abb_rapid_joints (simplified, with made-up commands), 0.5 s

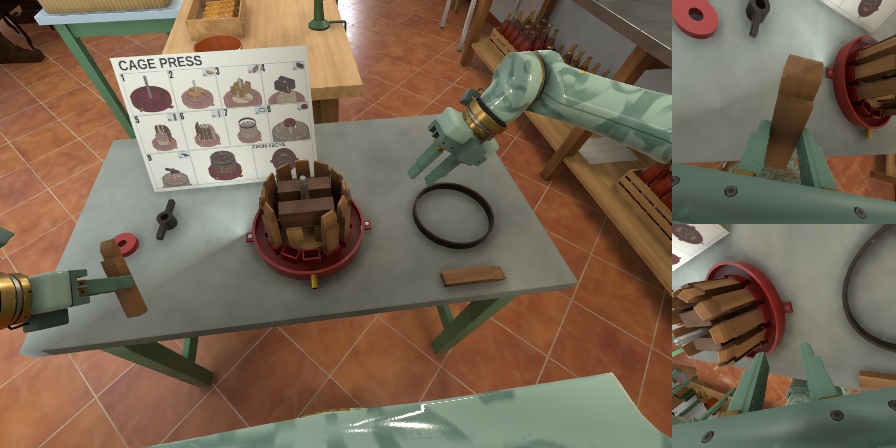R joints 76 53 -80 88 -96 80 6, 506 -228 174, 1 53 -85, -2 -85 -53, 35. L joints -4 18 25 127 94 -120 -140, 376 319 127, 46 -41 -79, -13 -91 40, 29. Torso joints 386. Base. Camera 122 -10 592, 57 -8 -82, -13 -99 0
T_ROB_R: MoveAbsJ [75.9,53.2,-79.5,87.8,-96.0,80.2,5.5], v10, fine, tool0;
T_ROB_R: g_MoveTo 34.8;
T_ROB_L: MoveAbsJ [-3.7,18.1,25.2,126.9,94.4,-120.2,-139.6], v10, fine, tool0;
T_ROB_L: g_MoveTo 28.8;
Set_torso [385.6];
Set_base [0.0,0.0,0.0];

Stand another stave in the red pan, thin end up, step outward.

T_ROB_R: MoveAbsJ [67.5,60.2,-75.7,89.1,-85.7,74.8,-24.7], v100, fine, tool0;
T_ROB_R: g_MoveTo 53.8;
T_ROB_L: MoveAbsJ [-6.1,-0.2,20.7,133.4,77.0,-109.4,-161.6], v200, fine, tool0;
T_ROB_L: g_MoveTo 0.0;
Set_base [0.0,-0.2,0.0];
